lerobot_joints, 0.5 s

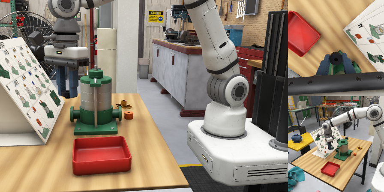R joints -15 22 90 0 68 -38, 606 142 142, 0 0 -100, 80 -60 0, 30. Torso joints 370. Camera 516 869 319, -16 -96 -25, -99 15 3
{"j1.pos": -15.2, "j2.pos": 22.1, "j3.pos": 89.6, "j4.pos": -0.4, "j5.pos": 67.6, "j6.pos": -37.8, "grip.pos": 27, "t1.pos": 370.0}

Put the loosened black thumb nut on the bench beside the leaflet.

{"j1.pos": -16.1, "j2.pos": 27.5, "j3.pos": 91.3, "j4.pos": -0.5, "j5.pos": 60.1, "j6.pos": -14.5, "grip.pos": 0, "t1.pos": 370.0}
